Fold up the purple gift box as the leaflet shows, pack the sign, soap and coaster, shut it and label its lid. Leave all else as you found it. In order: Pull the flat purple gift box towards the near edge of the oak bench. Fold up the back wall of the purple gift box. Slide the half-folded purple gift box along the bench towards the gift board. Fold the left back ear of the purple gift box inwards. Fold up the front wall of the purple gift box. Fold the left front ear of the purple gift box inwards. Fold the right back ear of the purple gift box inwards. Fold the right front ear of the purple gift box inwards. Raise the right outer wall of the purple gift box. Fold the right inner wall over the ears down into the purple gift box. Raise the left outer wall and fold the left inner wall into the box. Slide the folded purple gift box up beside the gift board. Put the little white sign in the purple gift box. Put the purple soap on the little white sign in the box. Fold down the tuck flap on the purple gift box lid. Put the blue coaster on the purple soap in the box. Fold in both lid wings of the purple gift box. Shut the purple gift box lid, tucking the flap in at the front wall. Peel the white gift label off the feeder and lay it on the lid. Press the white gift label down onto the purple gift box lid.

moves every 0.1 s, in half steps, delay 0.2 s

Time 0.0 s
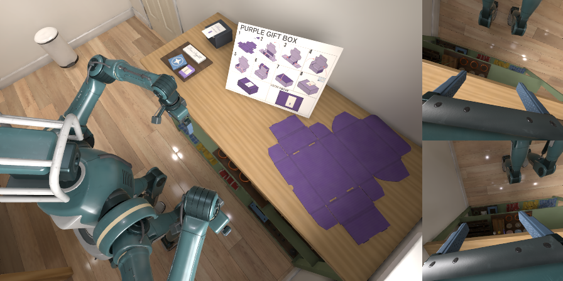C563 R483670272501600500430500571110e459635203 L451680361500600499430501571110e385637397

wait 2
L503500503501500498500
L508500506505502495500
L515500511508504492500
L520500516511506487500
L526498523514508482500
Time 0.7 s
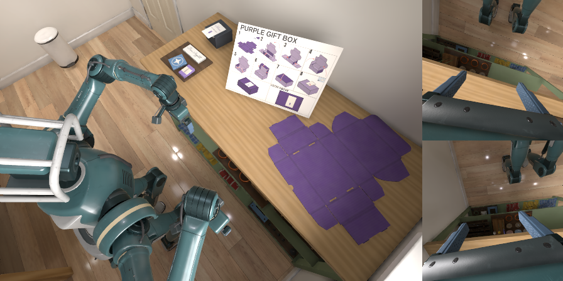C563 R483670272501600500430500571110e459635203 L453680363505600504431501572110e385636397

L531496527518510479500
L536492528522512478500
L543486533525516476500e491486498
L548480536530520470500e487482499
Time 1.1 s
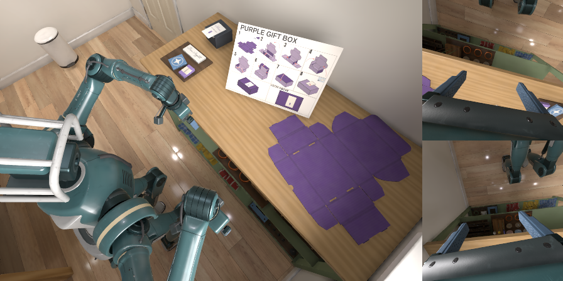C563 R483670272501600500430500571110e459635203 L460679368521596516437500578110e384635397

L550472535534522469500e487482499
L552464535538526468500e487484499
L553454533542530467500e485484499
L554446526545534466500e485484499
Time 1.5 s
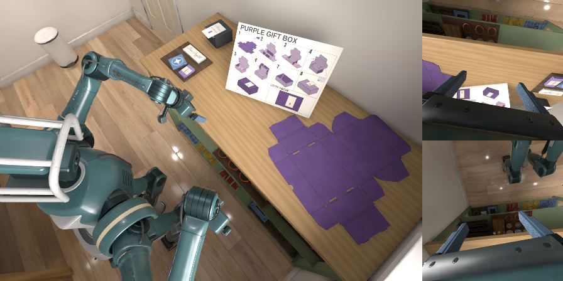C563 R483670272501600500430500571110e459634203 L471673376546582534451492587110e382631397

L553436516550536467500e485482497
L551428508556540468500e483482498
L547422497559544470500e481482498
L542418488563548471500e480482501
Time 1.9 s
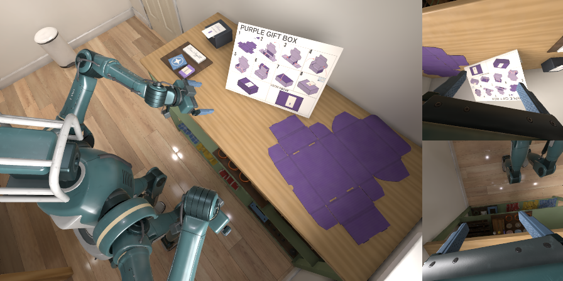C563 R483670272501600500430500571110e459635203 L482659379573553543472467590110e379628396

L536416477567548472500e478484503
L527422467570550475500e478486503
L519428452575552478500e476488504
L511438436577554479500e478490503
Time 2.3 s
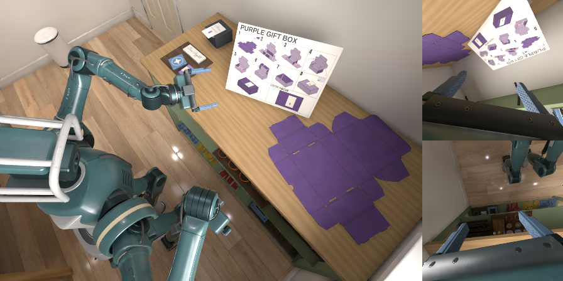C563 R483670272501600500430500571110e459634203 L489642373594518529492429570110e374624396

L504452415580558481500e482490502
L495470402583560486500e484490502
L485492393586562490500e487492499
L478514390585564494500e491494498
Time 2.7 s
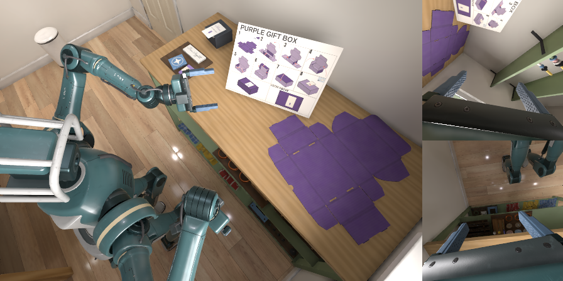C563 R483670272501600500430500571110e459634203 L489633355600499491501402518110e370622397

L473536395582564499500e499494496
L466554409577560504500
L460570427578556508500
L455582451577552510500
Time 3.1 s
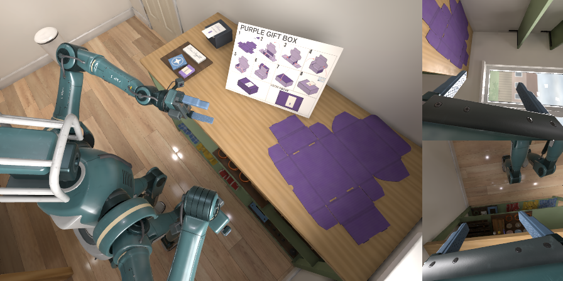C563 R483670272501600500430500571110e459634203 L483640336589513456497406466110e369620395

L454588478577546514500e504496493
L452592505580542516500e505498495
L454590532578538518500e504496493
L457584551576534519500e506496492
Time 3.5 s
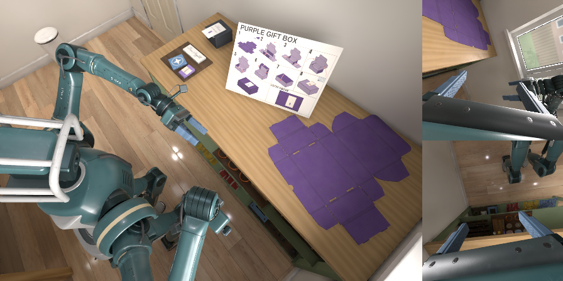C563 R483670272501600500430500571110e459635203 L474658331568550446484438423110e370619394

L459574568575528521500e506496492
L460562584575524521500e506494490
L465546593571518522500e504494491
L467532601567514523500e504494491
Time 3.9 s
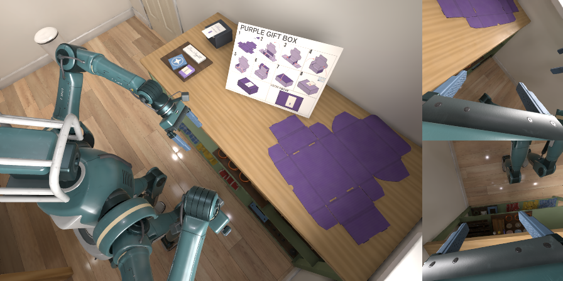C563 R483670272501600500430500571110e459635203 L465674344549582471470484406110e371618392

L469518602565510521500e504496493
L470504600560506520500e504496493
L471494595557502521500e504496493
L472484587552500520500e504494491
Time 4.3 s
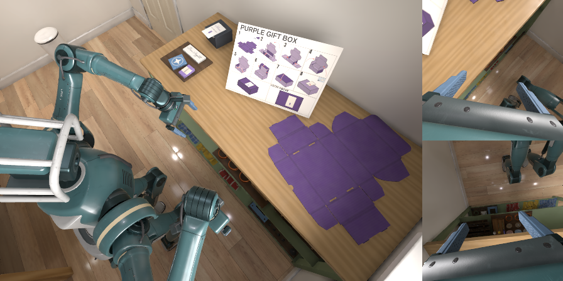C563 R483670272501600500430500571110e459635203 L458678366534593510462524411110e371617391

L474478578547498517500e502496493
L476472572541496515500e503496495
L478470563536494514500e503496495
L480470552532494513500e503498495
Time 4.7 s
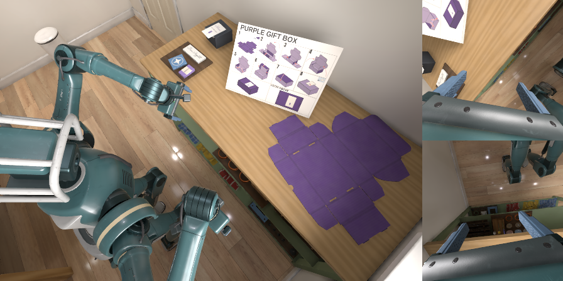C563 R483670272501600500430500571110e459634203 L453674383522588542458548423110e372616390

L481474542527496510500e503498495
L483476533523496509500e501498496
L488480526518496506500e501498496
L492486518514496505500e501500498
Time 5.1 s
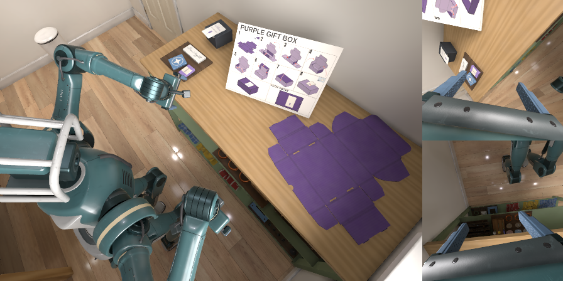C563 R483670272501600500430500571110e459635203 L449668393514579560456559432110e372616389

L495490512
L497496505502498501500
hold
hold
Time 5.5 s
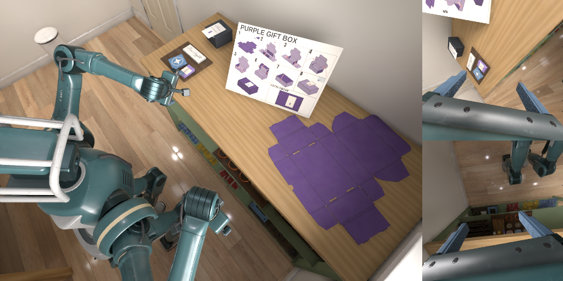C563 R483670272501600500430500571110e459635203 L447666395511575565456562435110e373616389

hold
B501498500
B505494499
B510488497
B515482495
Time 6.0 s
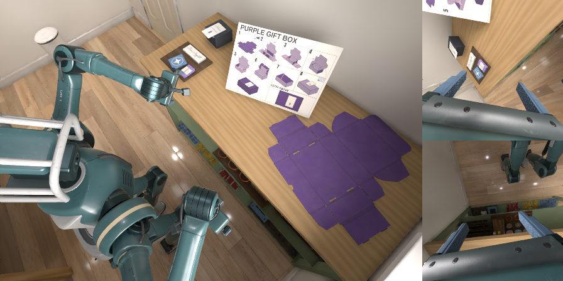C563 R483670272501600500430500571110e460635203 L448666395510575565457562435110e374616389

B518476494
B521472494
B525469493
B527466492
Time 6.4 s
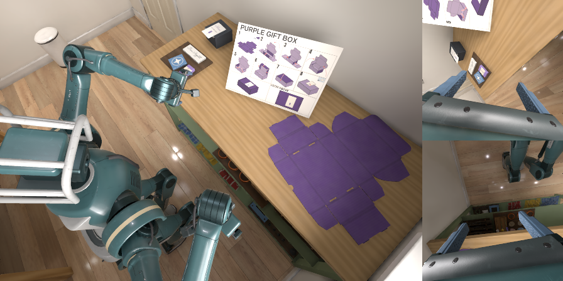C563 R493670269501600500431500572110e470635200 L460666393511575565456562436110e387616387

B528464491
B529463491
B529463491
B528464492
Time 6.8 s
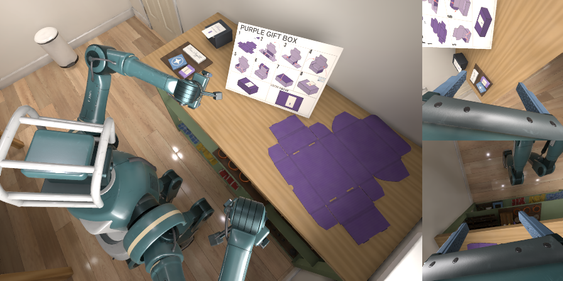C563 R514670263501600500433500574110e487635195 L483666388513575565454562437110e409616384

B526467492
B524469493
B521473493
B518478495
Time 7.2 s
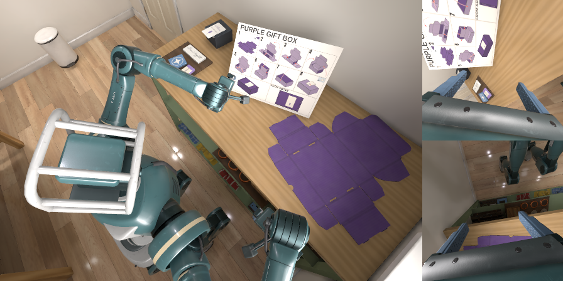C563 R531670257501600500434500576110e503635190 L504666383515575564452562438110e429616381

B514483496
B510488497
B505494498
hold
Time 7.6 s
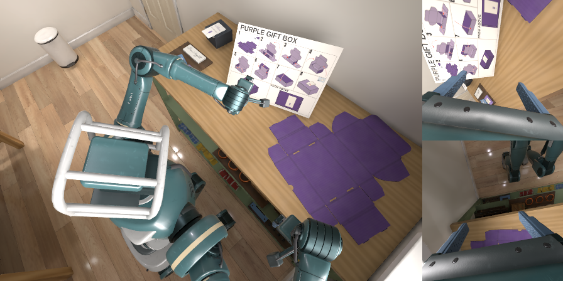C563 R541670254501600500435500576110e512635187 L515666380515575564451562439110e440616379

L498500500
hold
hold
hold
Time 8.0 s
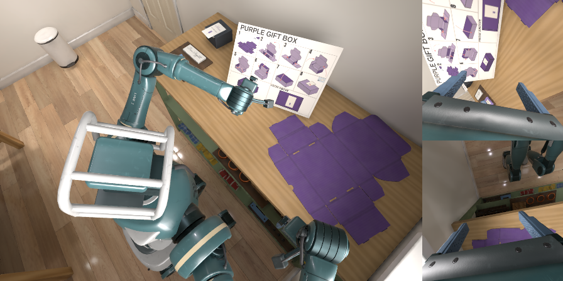C563 R541670254501600500435500576110e512635187 L516666380516575564451562439110e441616379

R507502502500500498460 L504504499498500499460
R538518513501502494460 L528520497489496488460
R574534525504504489460 L556538495480490478460
R592544531503504485460e538494528 L570548491477488475460
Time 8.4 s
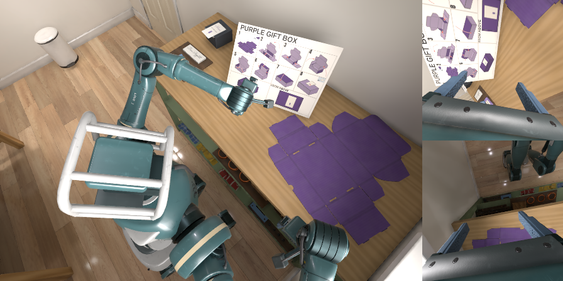C563 R544671255503600500436502577099e513634188 L518667379517577562454562436099e442617380

R594544533502504483460e537488532 L572548491475488473460
R594540533502506483460e537488534 L570546491475488471460
R596542532504506483460e537490536 L570546491475490471460
R596542531504504483460 L569546490475490473460
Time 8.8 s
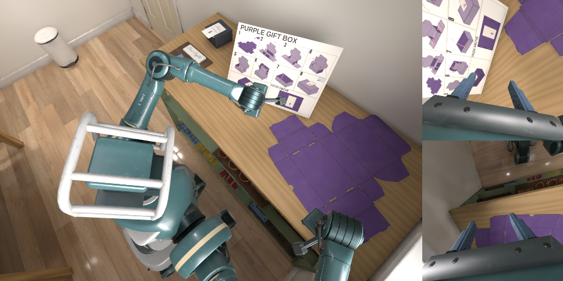C563 R564680262513599502439507579063e522633195 L533677378528582550473556422063e449625381

R594540531502504483460 L570544491477490473460
R596540531502504483460 L570546491477488471460
R596540532504506483464 L570544491475488471464
R596540531504506481500 L570542491475490473500
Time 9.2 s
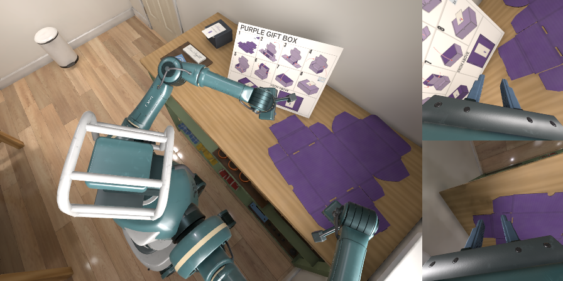C563 R584689269525597503442512581027e530630204 L548687376541583538490545411027e456634383

R596538532502504481500 L572542493475490473500
R597534534502504483500 L573540495475488471500
R597532534504504483500 L573538497475488471500
R597528534504504483500 L575534503477488471500
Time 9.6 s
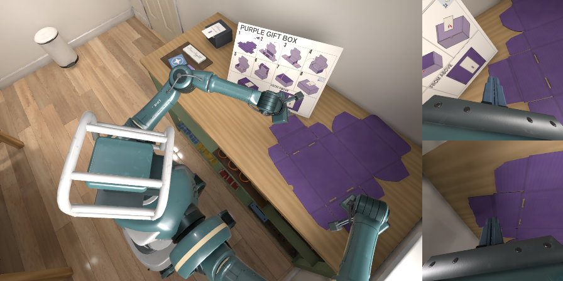C563 R604697276536593503447517583000e538630217 L563696374554580526506528404000e462644382

R597526536502504483500 L577530504477490471500
R598524538502506483500 L578526506477490471500
R591522536502504483500 L574524507477490475500
R555512524501502487500 L547514505486492483500
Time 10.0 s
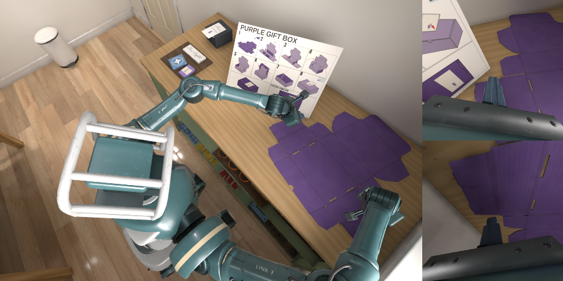C563 R625703284546588504452522585000e546634233 L579703375568571518518508402000e468656379

R521502509 L517504502
R503496503501500498500
R500498500
R500504502 L500504500
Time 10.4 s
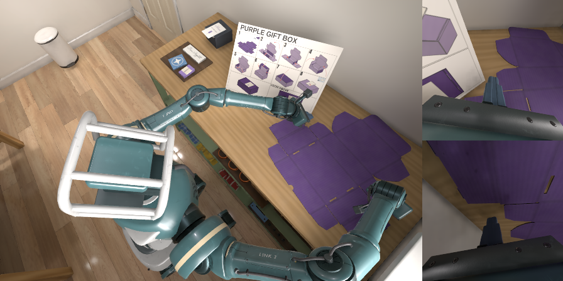C563 R632705287551586504454523586000e549636238 L585705376573567516522500402000e471661376

R497518505 L500518498500502500500
R494534510500502500500 L497534497500504500500
R496536509 L499538496
R499528504 L500530498
